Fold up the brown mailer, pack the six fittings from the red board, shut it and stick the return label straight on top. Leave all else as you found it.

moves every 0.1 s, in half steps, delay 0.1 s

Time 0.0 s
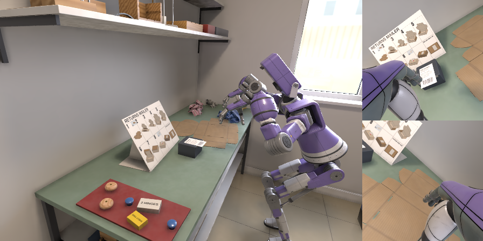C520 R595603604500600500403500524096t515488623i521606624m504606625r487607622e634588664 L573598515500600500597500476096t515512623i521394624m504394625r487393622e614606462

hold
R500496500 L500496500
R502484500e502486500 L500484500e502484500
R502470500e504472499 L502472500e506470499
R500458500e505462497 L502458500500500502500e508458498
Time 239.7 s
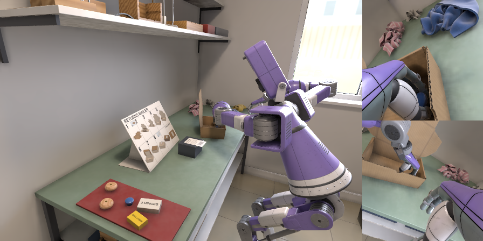C520 R638617607499600499420500560059t515510624i521584625m504584625r488584622e722556557 L576650622500600500515500401016t515471624i524441624m506438625r490458558e562594525

hold
Lt500497499i500501500m500503499
Lt500499500i500501500m500501499
Lt500501500i500499500m500500499
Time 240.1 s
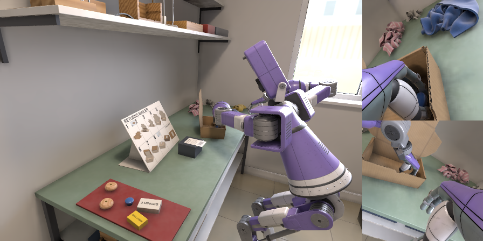C520 R638617607499600499420500560059t515510624i521584625m504584625r488584622e722556557 L576650622500600500515500401016t515471624i524441625m506438625r490458559e562594525

Lt500501500m500499500
Lt500502500i500498500m500498500
Lt500503500i500497500m500497500
Lt500505500i500494500m500495500
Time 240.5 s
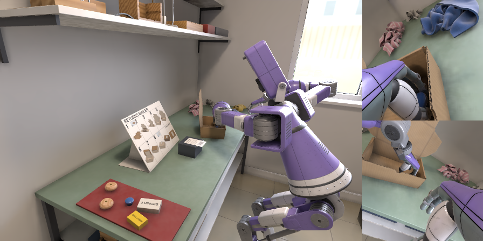C520 R638617607499600499420500560059t515510624i521584625m504584625r488584622e722556557 L576650622500600500515500401021t515473624i524439625m506435625r490458559e562594525

Lt500511500i500487500m500490500r500501503
Lt500511500i500488501m500491500r500501505
Lt500505500r500501505
Lr500501504
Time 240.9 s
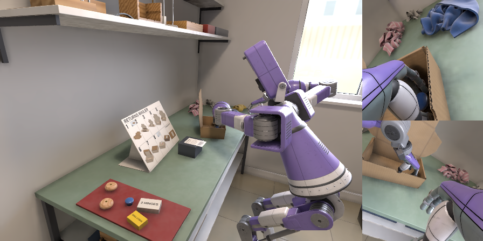C520 R638617607499600499420500560059t515510624i521584625m504584625r488584622e722556557 L576650622500600500515500401043t515483624i524426625m506425625r490459563e562594525

Li500499500
L500498500t500499500
L500462500
L500418498t500501500i500498500m500498500
L497394486500498500500t500507500i499492500m500493500
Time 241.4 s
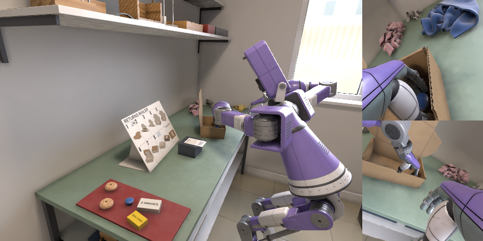C520 R638617607499600499420500560059t515510624i521584625m504584625r488584622e722556557 L576644622500600500515500401042t515482624i524425625m506425625r490460566e560590525

L493398473500496500500t500512500i499487500m500487500e459442484
L482426445500492500500t500513500i500487500m500487500e430452462
L471462412498488499500
L464484392498484499500
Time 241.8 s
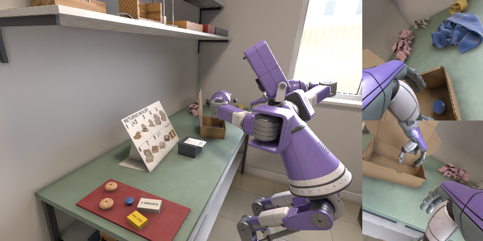C520 R638617607499600499420500560059t515510624i521584625m504584625r488584622e722556557 L574626613500600501520501402068t515494624i524412626m506411625r490460566e546580517

L466492391498484500500i500499500
L468494391498484500500e428488428
L468494391498484499500e436490426
L465496389498484499500e440488420
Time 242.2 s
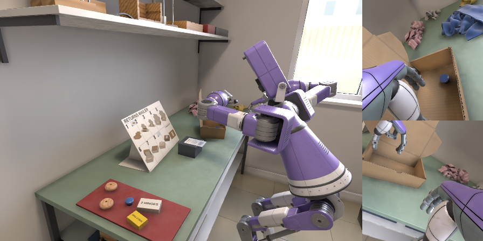C520 R638617607499600499420500560059t515510624i521584625m504584625r488584622e722556557 L567624590499600501531502405072t515497624i524410625m506409625r490460566e530579501

L465496389498484499500
L466496391498484499500
L466496391498484499500
L459498395496484501500e462494409
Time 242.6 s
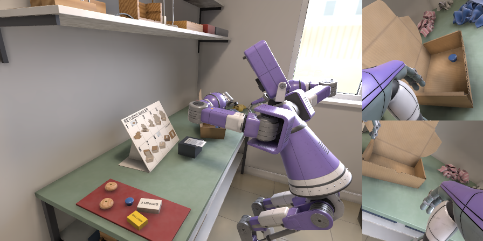C520 R638617607499600499420500560059t515510624i521584625m504584625r488584622e722556557 L560623567500600502542502409072t515497624i524410625m506409625r490460566e520578483

L449500395496484501500e469492403
L438504404498484499500e475500395
L430506411498484499500e482504389
L422506413498484499500
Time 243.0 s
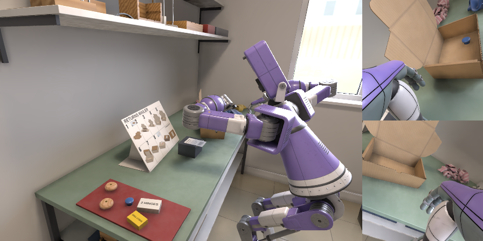C520 R638617607499600499420500560059t515510624i521584625m504584625r488584622e722556557 L548622546500600501553501415072t515497624i524410625m506409625r490460566e514577460

L424506414498484500500
L424506414498484500500
L425506418498484500500
L422506415498484500500
